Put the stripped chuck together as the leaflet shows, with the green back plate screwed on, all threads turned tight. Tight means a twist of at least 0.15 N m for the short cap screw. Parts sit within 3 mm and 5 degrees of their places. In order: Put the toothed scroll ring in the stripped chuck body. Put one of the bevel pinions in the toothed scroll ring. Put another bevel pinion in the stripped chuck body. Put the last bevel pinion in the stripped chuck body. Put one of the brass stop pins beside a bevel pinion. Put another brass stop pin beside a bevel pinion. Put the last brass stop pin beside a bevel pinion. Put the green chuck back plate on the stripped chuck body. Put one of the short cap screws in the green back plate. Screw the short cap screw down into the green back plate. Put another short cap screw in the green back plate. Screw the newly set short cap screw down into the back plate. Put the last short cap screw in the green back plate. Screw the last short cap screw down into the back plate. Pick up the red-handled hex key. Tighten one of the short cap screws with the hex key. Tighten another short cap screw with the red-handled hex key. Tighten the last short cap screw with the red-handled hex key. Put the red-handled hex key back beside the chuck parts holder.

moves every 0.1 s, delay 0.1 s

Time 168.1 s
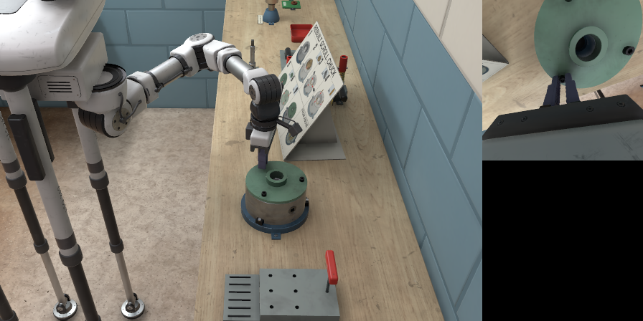C539 R513717509500600500465500406012e470673587

R500501500500532500500
R500501500500517500500
R500500500500506500500
R500500500
hold
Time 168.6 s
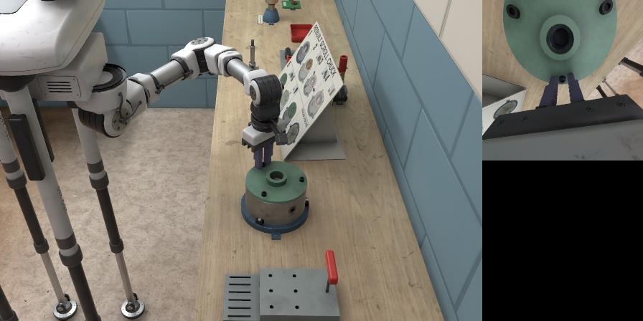C539 R513717509500600500423500436021e471675587

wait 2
R500500500500489500500
R500500500500476500500
R500500500500459500500
R500500500500447499500
R500500500500441499500
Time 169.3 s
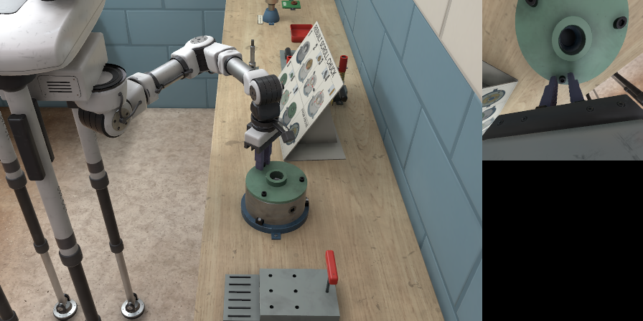C539 R513717509500600500449500414021e470673587

R500500500500439500500
R500500500500439500500
R500500500500440499500
R500499500500440499500
R500499500500439500500
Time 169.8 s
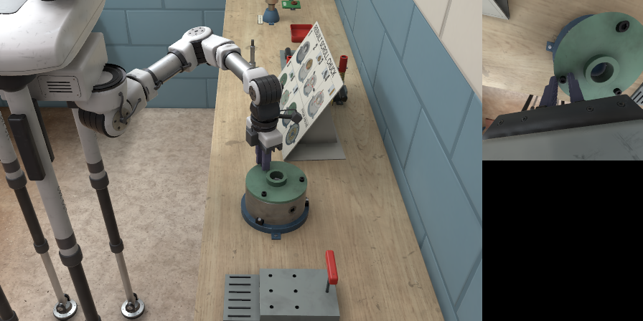C539 R513717509501600500554500416021e469667587

R500500500500439500500
R501500500500439499500
R500500500500439499500
R500500500500440499500
R500500501500440499500
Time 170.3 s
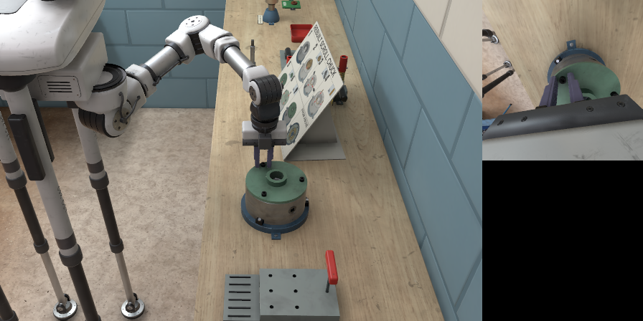C539 R513717509500600500599500513021e467658586

R500499500500439499500
R500499500499439499500e496486497
R500500500499440500500e499500500
R500500500500440500500e500500500
R500500500500439500500e501502500
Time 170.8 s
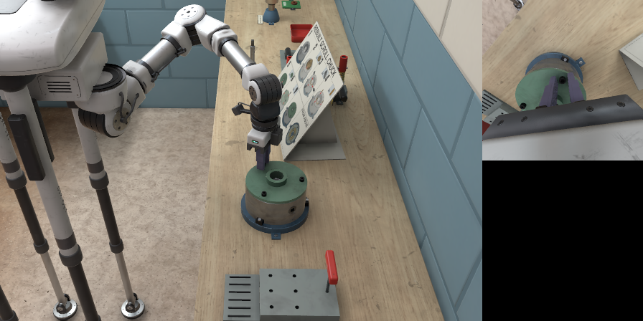C539 R513717509499600500522500598021e465651585

R500500500500439499500e500501501
R500500500500439499500e499499500
R500500500500440499500e500501500
R500500500500440500500e500498499
R500500500500439500500e498491498
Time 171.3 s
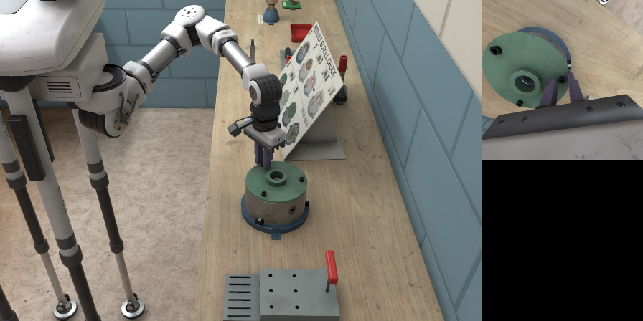C539 R513717509500600500429500570021e465652585

R500500500500441500479e500499500
R500500500500453499500
R500501500500468500500e499498500
R500500500500483500500
hold
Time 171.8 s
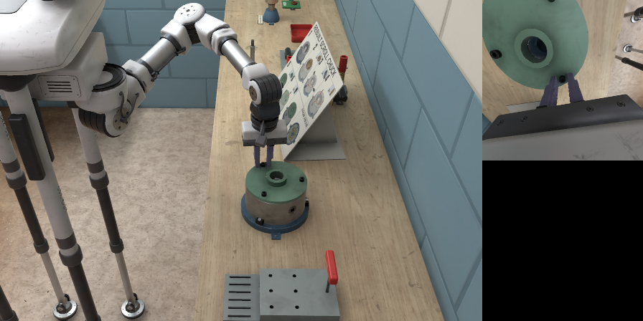C539 R513717509500600500401500486013e465650585

hold
hold
hold
R500500500500512500500
R500500500500525500500
R500500500500541500500
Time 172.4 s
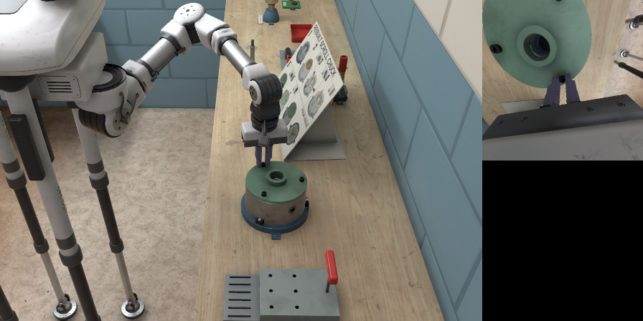C539 R513717509500600500401500488012e465650585

R500500500500553501500
R499500500500559501500e505519503
R499500500500561501500
R499500500500561501500
R499500500500560501500
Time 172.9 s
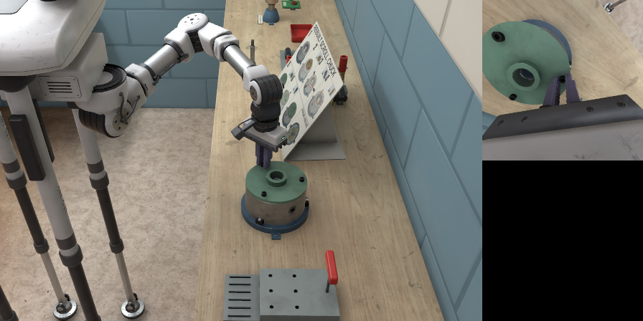C539 R513717509500600500432500573012e467658587

R498500500500561501500
R498500500500561501500e504517501
R498500501500561501500
R498500501501561501500
R498501501501561501500
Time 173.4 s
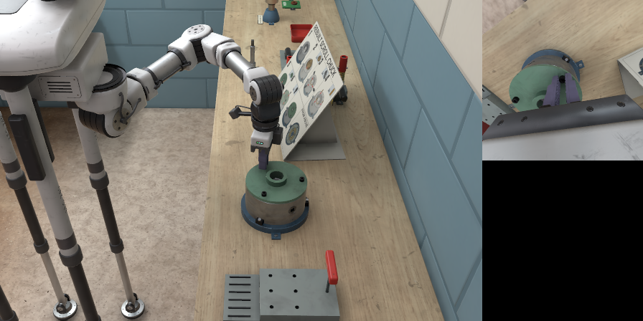C539 R513717509501600500546500589012e469668587

R498501501501560501500
R498501501500560501500
R499501502501561501500e499497500
R499501502501561501500
R499501502501560501500
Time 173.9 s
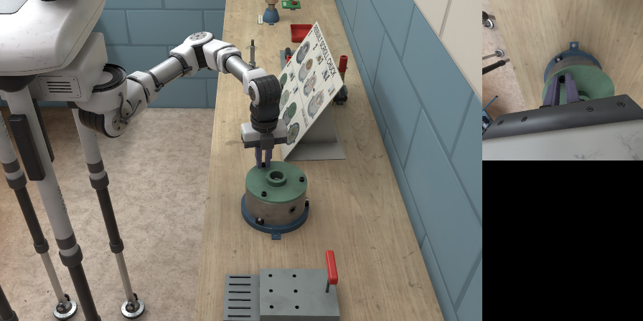C539 R513717509501600500600499508012e470670587

R499501502501560502500
R499501501501561501500e499493500
R500501501501561501500
R500501501500560501500
R500501501500560501500
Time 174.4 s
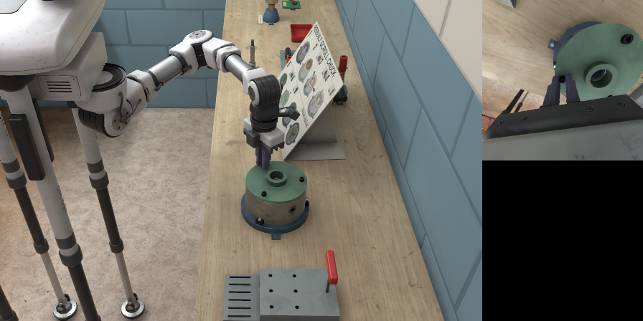C539 R513717509501600500551499414012e470670587

R500501501500561501500e499496500
R500501501500561500500e498488499
R500501501500558500510
R500501500500547500509
R500501500500533500500
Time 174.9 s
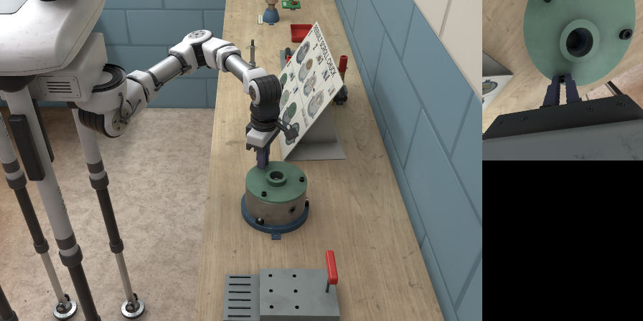C539 R513717509500600499446499416012e469670587

R500500500500518500500
hold
R500500500
hold
hold
hold
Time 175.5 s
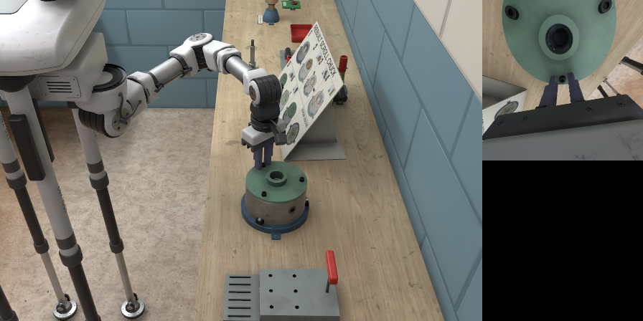C539 R513718509500600499422500437021e470672587

R500493500
R501485497500497500513
R505480487500488500500
R510478474501478500500
R516481458500466500500
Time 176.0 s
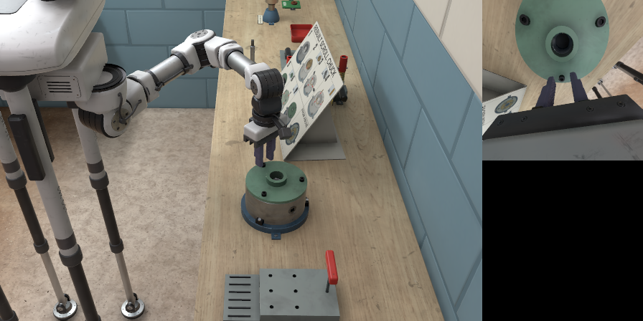C539 R514711505500600499431500428034e471669585

R521486445500457500500
R524491438500452499500
R524494436500449499500
R524496437499447499500
R525497437499446499500
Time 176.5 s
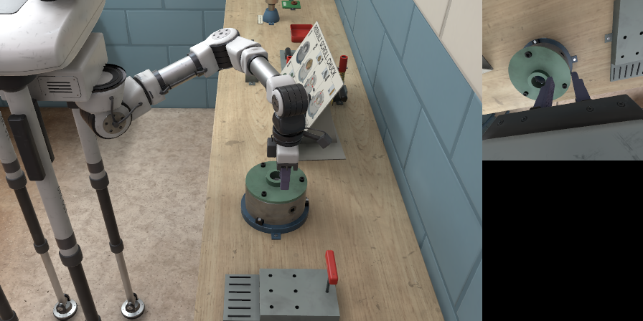C539 R527705472500600500516500401034e492655554

R525499437499446499500
R525500436499446499500
R525501437499448499500
R524502438499450499500
R522504443499456498500
